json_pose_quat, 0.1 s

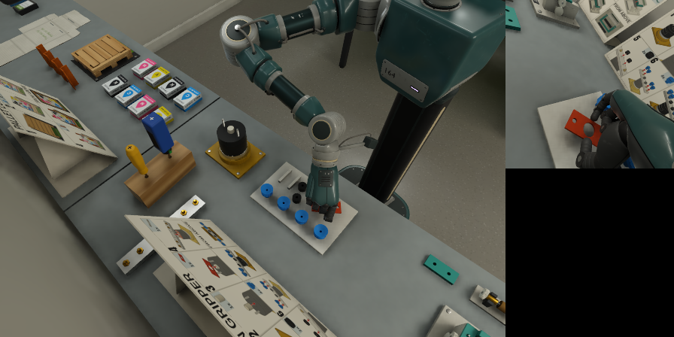R 397 105 27, -1 1 -100, 63 77 0, 17, tips 17 24 107, 17 68 108, 6 44 64, -10 41 57, -22 41 52. Base. Camera 731 334 765, -28 -50 -82, -83 56 -6
{"arm": {"position": [0.397, 0.105, 0.027], "rotation": [0.005, -0.337, -0.942, -0.003], "gripper": 0.017, "thumb": [0.017, 0.024, 0.107], "index": [0.017, 0.068, 0.108], "middle": [0.006, 0.044, 0.064], "ring": [-0.010, 0.041, 0.057], "little": [-0.022, 0.041, 0.052]}, "base": [0.000, 0.000, 0.000]}

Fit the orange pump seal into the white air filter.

{"arm": {"position": [0.409, 0.064, 0.061], "rotation": [0.006, -0.385, -0.923, 0.001], "gripper": 0.003, "thumb": [0.017, 0.026, 0.105], "index": [0.018, 0.062, 0.106], "middle": [0.006, 0.045, 0.063], "ring": [-0.010, 0.042, 0.056], "little": [-0.021, 0.042, 0.052]}, "base": [0.000, 0.000, -0.001]}
